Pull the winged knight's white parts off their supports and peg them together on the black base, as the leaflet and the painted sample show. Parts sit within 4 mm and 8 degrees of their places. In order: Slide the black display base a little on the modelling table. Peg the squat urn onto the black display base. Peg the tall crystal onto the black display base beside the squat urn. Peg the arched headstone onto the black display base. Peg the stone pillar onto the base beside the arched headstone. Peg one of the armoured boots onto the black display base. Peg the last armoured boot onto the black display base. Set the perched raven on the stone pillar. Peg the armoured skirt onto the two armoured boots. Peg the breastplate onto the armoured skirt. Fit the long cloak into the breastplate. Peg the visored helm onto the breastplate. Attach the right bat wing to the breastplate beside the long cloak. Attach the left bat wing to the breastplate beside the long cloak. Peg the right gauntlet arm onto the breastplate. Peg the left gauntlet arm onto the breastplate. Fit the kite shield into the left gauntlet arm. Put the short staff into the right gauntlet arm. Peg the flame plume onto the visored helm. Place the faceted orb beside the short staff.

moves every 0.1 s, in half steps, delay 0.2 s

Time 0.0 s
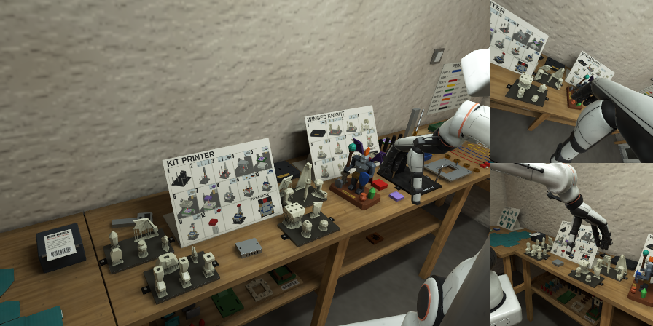C530 R626634469501600501479499598137t521485675i530648677m506649678r482650673l460647646e608558340

hold
R500488500
R500468500
R500446500
R502428499
R502420499
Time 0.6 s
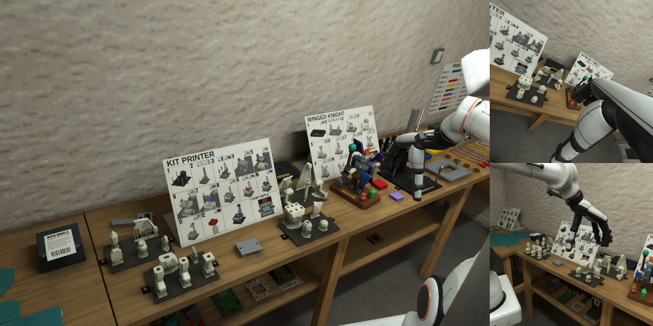C530 R626626469501600501479499598137t521484675i530648677m506649678r482650673l460647646e608558339

R500418500
R500416500
R500418500
R500426500
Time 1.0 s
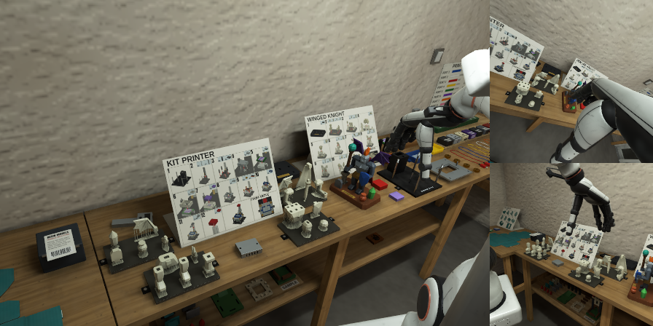C530 R626608469501600501479499598137t521484675i530648677m506649678r482650673l460647646e608558339

R500440500
R502462499
R502484499
hold
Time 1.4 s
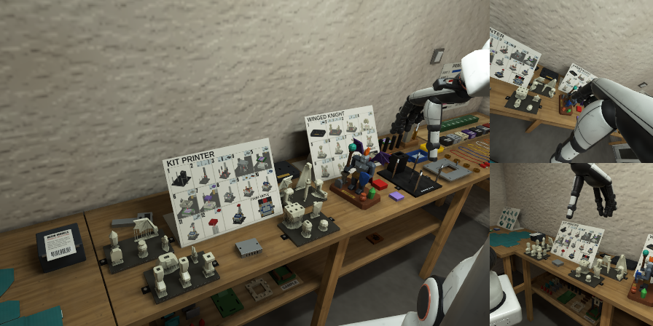C530 R626597469501600501479499598137t521484675i530648677m506649678r482650673l460647646e608557341

hold
B501500500
B510503500
B525508500
B539513500
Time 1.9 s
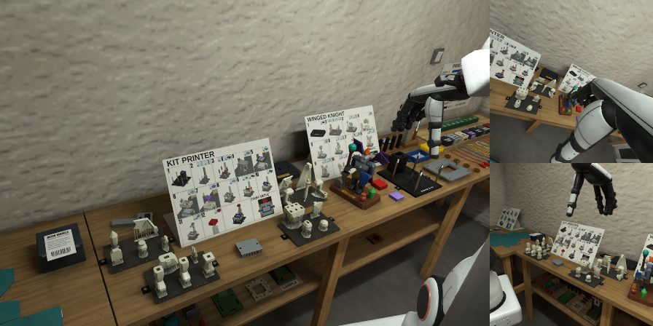C530 R625597470500600501479499598137t521484675i530648677m506649678r482650673l460647646e608557343

B546515500
B544515500
R500498500 B534512500
B519507500
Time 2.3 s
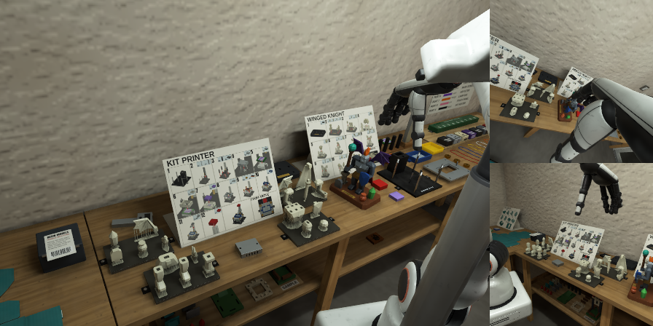C530 R615597487501600501479500598137t521484675i530648677m506649678r482650673l460647646e598557359

hold
hold
hold
hold
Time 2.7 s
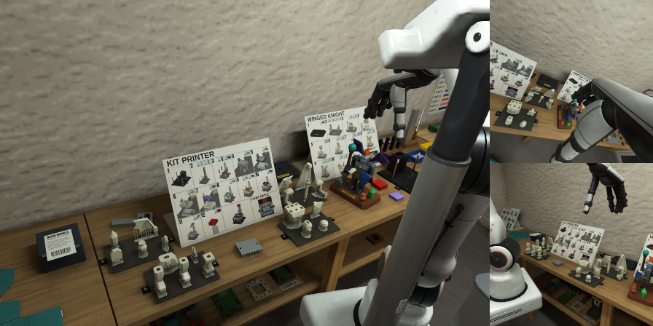C530 R612597491501600501479500598137t521484675i530649677m506649678r482650673l460647646e595557363

hold
hold
hold
R500500500
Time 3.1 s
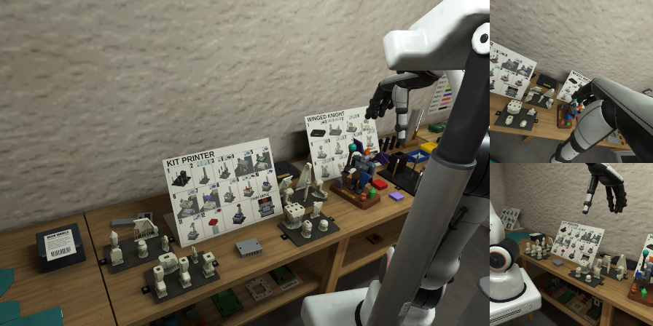C530 R612597491501600501479499598137t521484675i530649677m506649678r482650673l460647646e595557363

R500510500e500510500
R500526500e500528500
R502540499e500540500
R502542499e500542500
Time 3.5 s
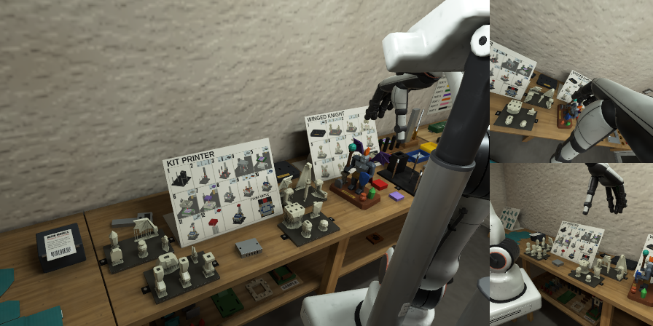C530 R612600491501600501479499598137t521484675i530649677m506649678r482650673l460647646e595560363

R500532500e500538500
R500518500e500522500
hold
hold
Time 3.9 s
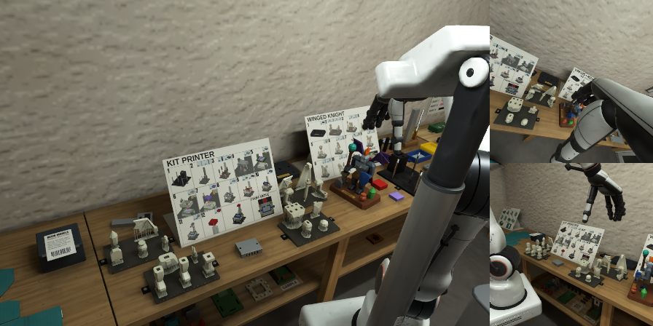C530 R612607491501600501479499598137t521484675i530649677m506649678r482650673l460647646e595567363

hold
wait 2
Ri499500500m500496500
Ri497500500m500472496r500482502l500495503
Ri494500500m501434475r500445491l503462510
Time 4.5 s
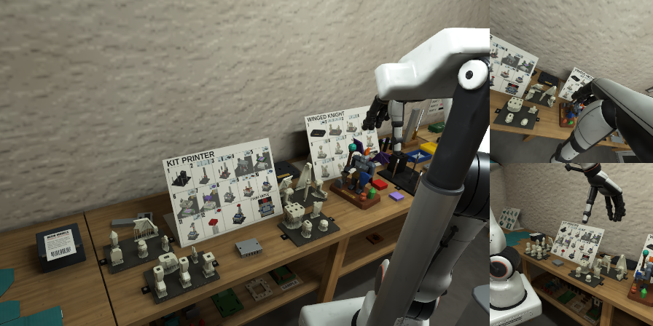C530 R612607491501600501479499598137t521485675i529649677m506646678r482649673l460647646e595567363

Ri493500499m502424442r502415454l509421491
Rm503450437r504432429l510418449
Rm502483459r502472440l505454435
Rm501497485r501496473l500492456
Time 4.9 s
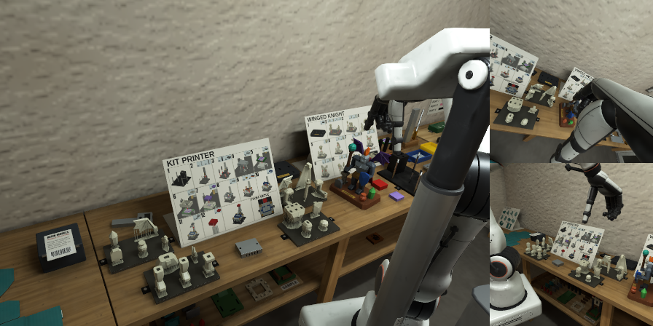C530 R612607491501600501479499598099t521484675i522644678m508565622r484560626l469564633e595567363

Rm500499495r501500494l500504485
Rt500501500i500501499r501500494l501502493
R493506511i499500500m500500499
R482514529500498500500t500504501i500502499r500500497l500500498
